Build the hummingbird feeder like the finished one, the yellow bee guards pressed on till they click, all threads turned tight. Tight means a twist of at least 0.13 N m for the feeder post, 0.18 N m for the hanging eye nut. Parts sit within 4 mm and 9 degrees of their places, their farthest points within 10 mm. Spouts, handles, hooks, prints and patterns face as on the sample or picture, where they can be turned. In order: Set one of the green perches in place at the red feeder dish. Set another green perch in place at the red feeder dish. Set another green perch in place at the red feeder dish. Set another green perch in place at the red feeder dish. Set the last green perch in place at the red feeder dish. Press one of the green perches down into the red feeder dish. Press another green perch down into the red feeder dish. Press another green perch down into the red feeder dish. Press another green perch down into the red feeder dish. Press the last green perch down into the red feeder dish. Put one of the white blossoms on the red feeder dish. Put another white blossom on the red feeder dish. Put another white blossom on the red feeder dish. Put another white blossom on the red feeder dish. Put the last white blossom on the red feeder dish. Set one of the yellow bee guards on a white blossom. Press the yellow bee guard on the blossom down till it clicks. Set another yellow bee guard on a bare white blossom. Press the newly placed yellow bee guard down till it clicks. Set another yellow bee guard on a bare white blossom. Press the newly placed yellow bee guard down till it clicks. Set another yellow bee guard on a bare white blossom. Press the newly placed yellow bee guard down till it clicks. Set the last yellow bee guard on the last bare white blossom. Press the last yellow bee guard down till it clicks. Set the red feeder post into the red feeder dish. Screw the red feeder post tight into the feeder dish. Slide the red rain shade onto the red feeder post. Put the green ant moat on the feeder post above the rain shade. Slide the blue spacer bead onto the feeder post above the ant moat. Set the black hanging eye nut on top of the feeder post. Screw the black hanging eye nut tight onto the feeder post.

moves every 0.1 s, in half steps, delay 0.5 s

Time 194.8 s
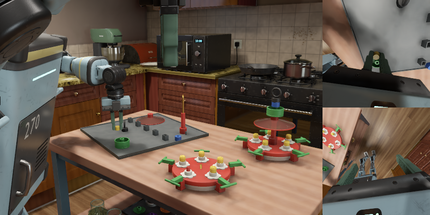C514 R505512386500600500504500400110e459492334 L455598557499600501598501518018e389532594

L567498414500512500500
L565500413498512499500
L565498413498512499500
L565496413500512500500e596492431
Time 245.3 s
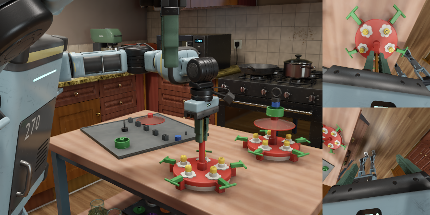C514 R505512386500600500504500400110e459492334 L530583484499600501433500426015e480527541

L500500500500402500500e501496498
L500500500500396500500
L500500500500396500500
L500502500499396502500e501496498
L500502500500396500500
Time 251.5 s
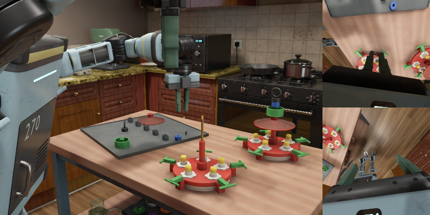C514 R505512386499600500504500400110e460493334 L516571527499600500596501528017e457520574

L469526604
L469526604
L469526604
L469526604
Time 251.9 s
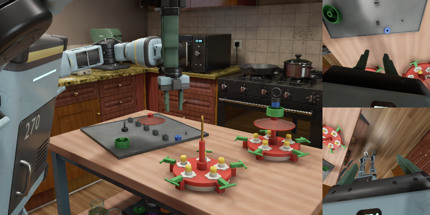C514 R505512386499600500504500400110e459492334 L509577549499600500596501528041e442524585

L467526604
L467528604
L470526603
L469526604
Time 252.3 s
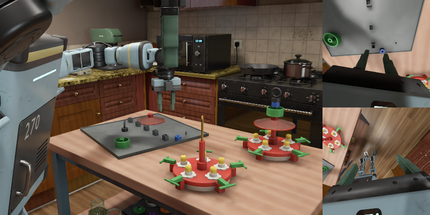C514 R505512386500600500504500400110e459492334 L502582572499600500596501528041e429528591

L469526604
L469526604
L468526602
L471524595e510498498
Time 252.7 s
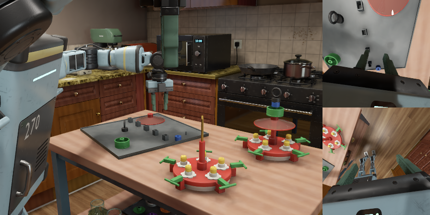C514 R505512386500600500504500400110e459492334 L495588594499600500596501528041e419530593

L479518572
L488508547
L492506523
hold
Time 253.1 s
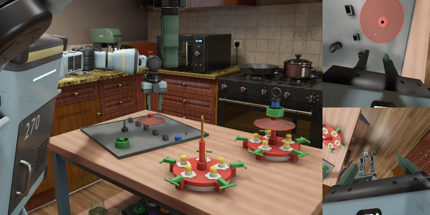C514 R505512386500600500504500400110e459492334 L488594617499600499596502528041e416531594

hold
L501520498
L500538500
L500538500
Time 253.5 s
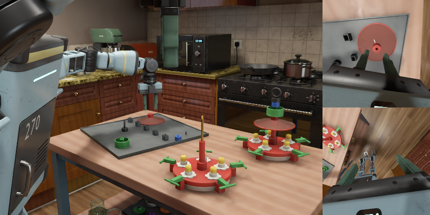C514 R505512386500600500504500400110e459493334 L483598632499600499596501528041e419531593

L502526501
L500516500
L498510499
hold
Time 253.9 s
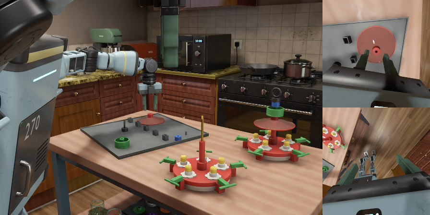C514 R505512386500600500504500400110e459492334 L483599633499600499596501528041e420532593

hold
L503500499501500498481
hold
hold
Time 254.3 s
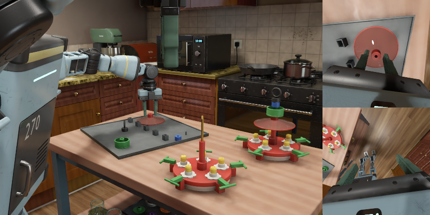C514 R505512386499600500504500400110e459493334 L483606633499600499596501528041e421533593

hold
hold
L500500500499500502495
hold
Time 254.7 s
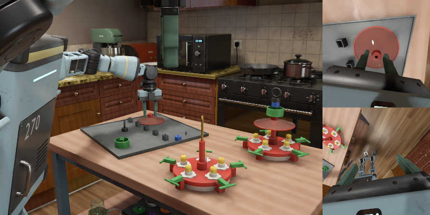C514 R505512386499600500504500400110e459492334 L483606633499600499596501528038e421533593

L500500500500500500500
hold
hold
L501486498
L501468492
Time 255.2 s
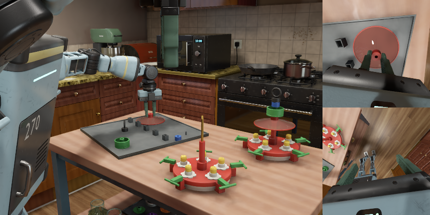C514 R505512386499600500504500400110e459492334 L483606633499600499596501528026e421533593

L507448475
L514438454
L523440429
L527450414
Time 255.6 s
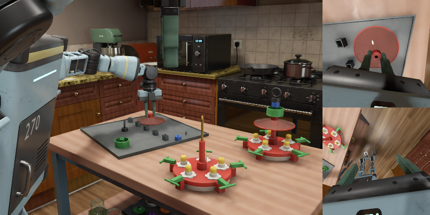C514 R505512386499600500504500400110e459493334 L483606633499600499596501528026e421533593

L529460404
L531464400
L532466398
L532466398e521486496
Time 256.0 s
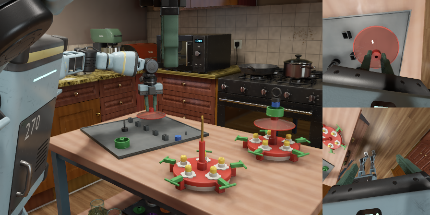C514 R505512386499600500504500400110e459492334 L485597628499600500596501528026e417531594

L531464400
L531464400
L531466400
L532466398
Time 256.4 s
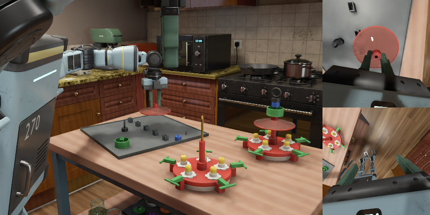C514 R505512386499600500504500400110e459493334 L491587608499600500596501528026e416530594

L532464398
L529464399e553478480
L529464399e554474476
L531464400
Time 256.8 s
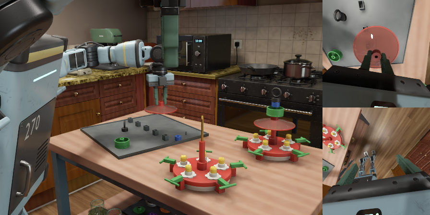C514 R505512386499600500504500400110e459492334 L498580587499600501596501528026e422527593

L531466400
L531464400
L531466400
L531466400e565472448
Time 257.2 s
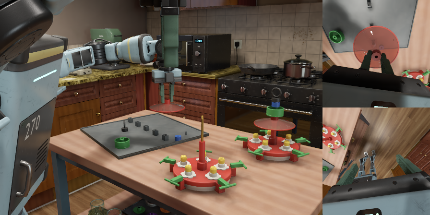C514 R505512386499600500504500400110e459492334 L505572565499600501596501528026e433524589

L531464400e559470445
L530464402e557470440
L529466399e558474434
L531466400e556474427
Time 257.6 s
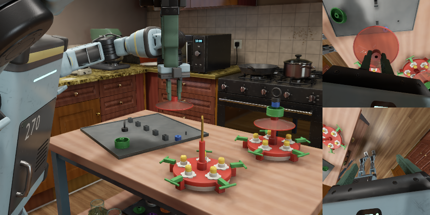C514 R505512386499600500504500400110e460493334 L511564544499600501596500528026e446519582

L531472400e551478424
L531476400e549482419
L529488399e546488415
L529502404e538494418
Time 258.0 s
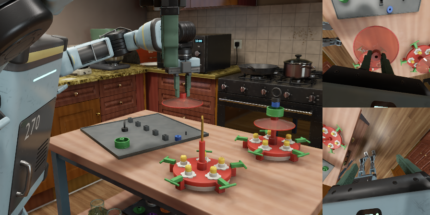C514 R505512386499600500504500400110e459492334 L518557522499600501596500528026e460513569

L524520425
L515538450
L508544477
L503534493
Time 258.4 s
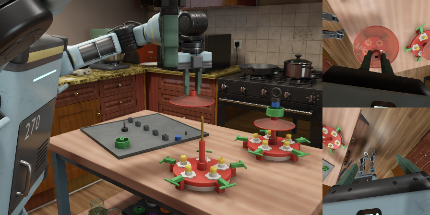C514 R505512386500600500504500400110e459492334 L525550501499600501596501528026e472508553

L500518500
L497506501
hold
L500500500
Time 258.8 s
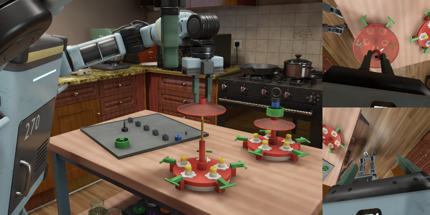C514 R505512386499600500504500400110e459492334 L530554484499600501596501528026e478509539

hold
L500504500
L499508502
L499510502
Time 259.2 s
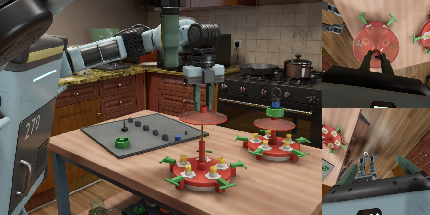C514 R505512386499600500504500400110e459492334 L531559483500600501596500528026e479512539

L500512500
L500516500
L500518500
L500516500
L500512500
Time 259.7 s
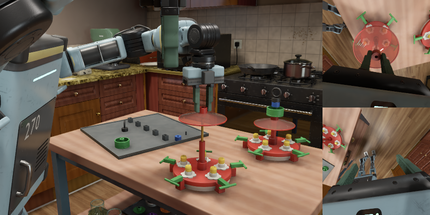C514 R505512386499600500504500400110e459492334 L530560483499600501596500528026e479512539

L500506500
hold
hold
L500514500
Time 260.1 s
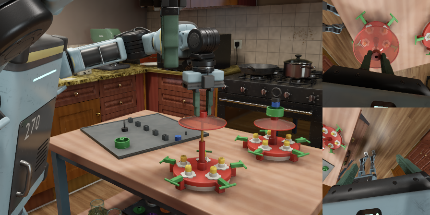C514 R505512386499600500504500400110e459492334 L531563483499600501596500528026e479514539

L500532500
L500544500
L500546500e499516506
L500548500e500516504
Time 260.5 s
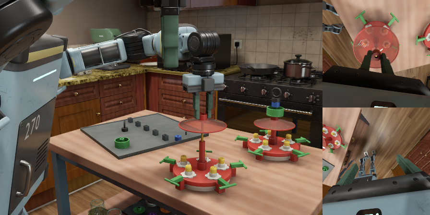C514 R505512386499600500504500400110e459492334 L531565483499600501596500528026e479515539

L500542500
L500532500
L500522500
L500512500
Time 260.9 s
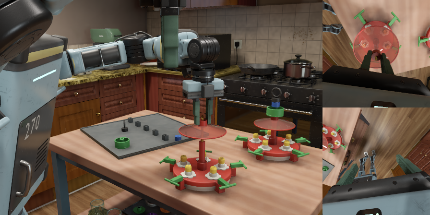C514 R505512386499600500504500400110e459492334 L531570483499600501596500528026e480518540

L500506500
L500504500
hold
hold
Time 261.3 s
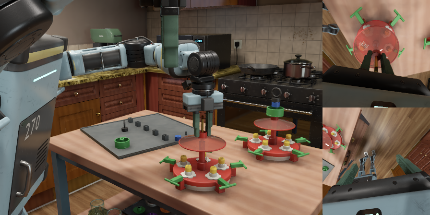C514 R505512386499600500504500400110e459493334 L531580483499600501596500528026e480522540

L500500500500500500510
hold
hold
L500500500
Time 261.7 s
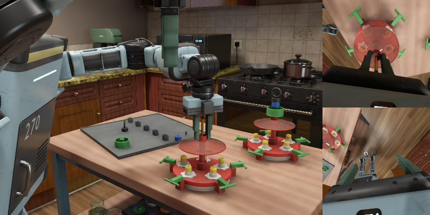C514 R505512386500600500504500400110e459492334 L531581483500600501596500528026e480523540

L500494500
L500482500
L492470508
L478464521
L458474541
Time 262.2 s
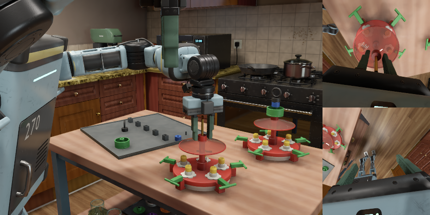C514 R505512386499600500504500400110e459493334 L531581483500600501596500528036e480523540

L440496557e463490573
L429516567
L425524570
L423530571
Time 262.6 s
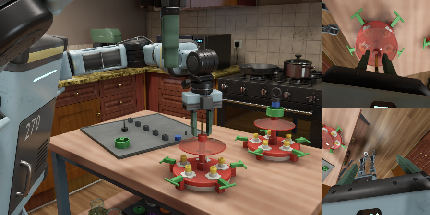C514 R505512386499600500504500400110e459492334 L529577484500600501596500528036e480521541

L424530569
L425530570499500502537
L425530570e427512566
L425530570
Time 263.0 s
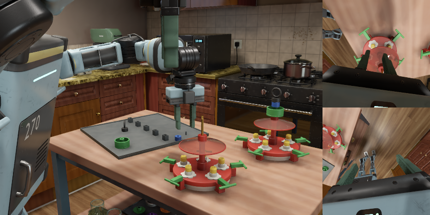C514 R505512386499600500504500400110e459493334 L516577497500600501596499528036e472519556

L425528570
L425530570
L425530570
L425530572
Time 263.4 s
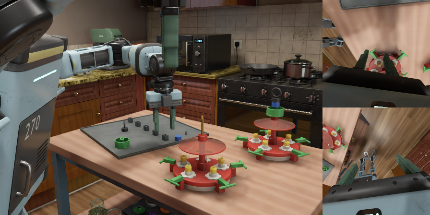C514 R505512386499600500504500400110e459493334 L500583512500600501596500528050e459523573

L425530572
L428528569
L429528567
L440524557502500501500
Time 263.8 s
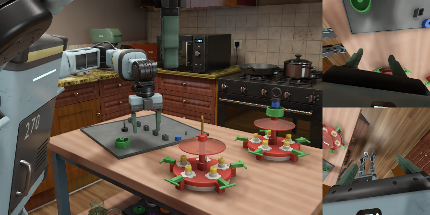C514 R505512386499600500504500400110e459492334 L484590527500600500596500528073e440527586

L456516540
L477508523
L491504509
hold
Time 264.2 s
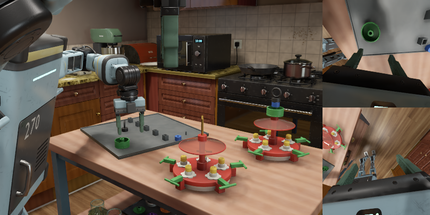C514 R505512386499600500504500400110e459492334 L467596542500600501596500528073e416531594

hold
hold
L501516498
L501532498
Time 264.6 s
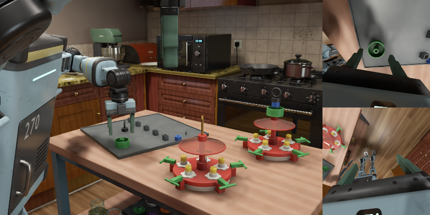C514 R505512386499600500504500400110e459492334 L459599549499600501596500528073e400532595

L500540500
L500538500
L502530501
L500520500
L500512500
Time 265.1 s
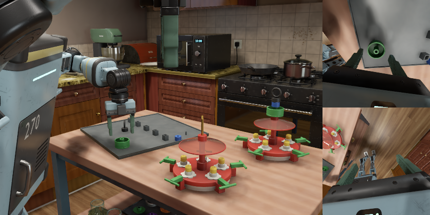C514 R505512386500600500504500400110e459492334 L459601549499600501596500528073e400532595

L500506500
L500504500
hold
hold
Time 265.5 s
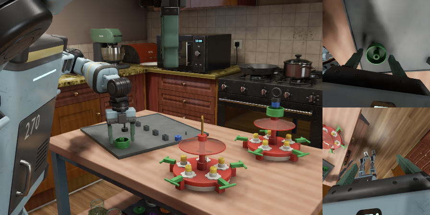C514 R505512386499600500504500400110e459492334 L459608549499600501596500528073e403532595

L500498500500500500481
hold
hold
hold
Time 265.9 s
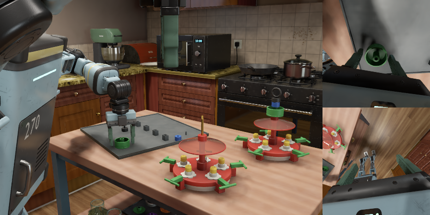C514 R505512386499600500504500400110e459492334 L459610549499600501596500528073e403533595

hold
hold
L503486499
L506470496
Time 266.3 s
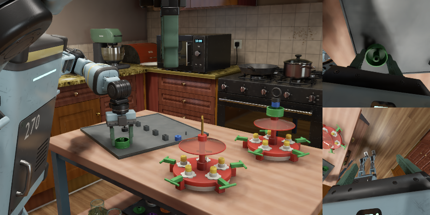C514 R505512386499600500504500400110e459492334 L459610549499600501596500528058e403533595

L520452480
L536442463
L557440446
L569446437e608482484
L574448432
L574446432
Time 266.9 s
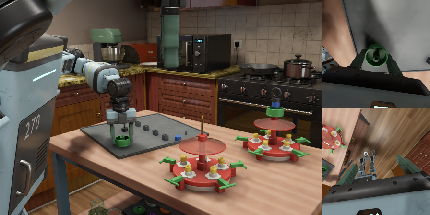C514 R505512386499600500504500400110e459492334 L460607549499600501596500528058e403532595

L573446429
L573448429
L573448429
L575448430e585466441
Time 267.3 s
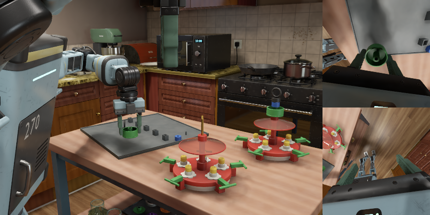C514 R505512386499600500504500400110e459492334 L471595538499600501596500528058e419530593

L574448432e578464436
L574446432e572468431
L575446430e567470427
L575448430e560468424
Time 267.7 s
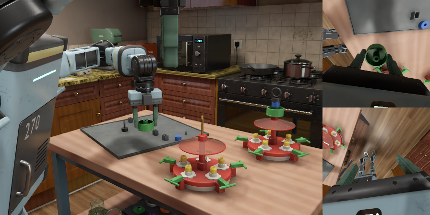C514 R505512386500600500504500400110e459492334 L487583524499600502596500528058e442525585

L574450432
L574448432
L571464433
L567478438
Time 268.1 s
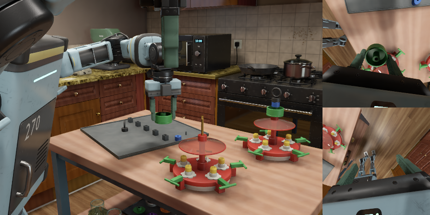C514 R505512386499600500504500400110e460493334 L503572509499600501596501528058e460518571

L551494453
L532506472
L514506489
hold
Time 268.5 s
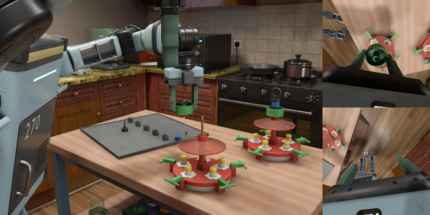C514 R505512386500600500504500400110e459492334 L519561494499600501596501528058e472512553

hold
hold
L500506500
L499510502
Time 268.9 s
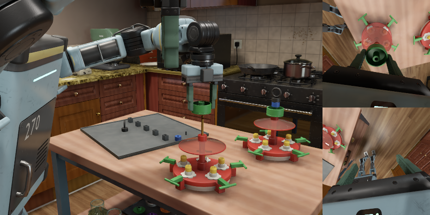C514 R505512386499600500504500400110e459492334 L530558483499600501596501528058e479511539

L501512503
L501512503
L500516500
L498518499
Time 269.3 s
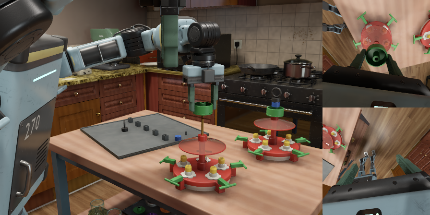C514 R505512386500600500504500400110e459492334 L530558483499600501596501528058e479511538

L500516500
L500512500
hold
L500502500
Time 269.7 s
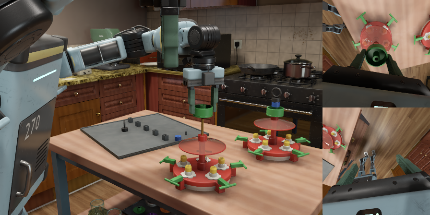C514 R505512386499600500504500400110e459492334 L531561483499600501596501528058e479513539

hold
hold
L500516500e499500502
L500532500
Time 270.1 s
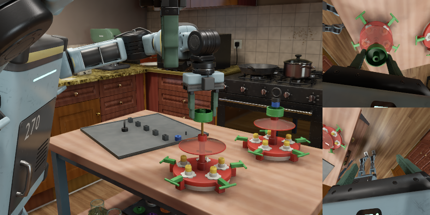C514 R505512386499600500504500400110e459492334 L531564483499600501596501528058e479514539

L500542500
L500542500
L500534500
L500522500
L500512500
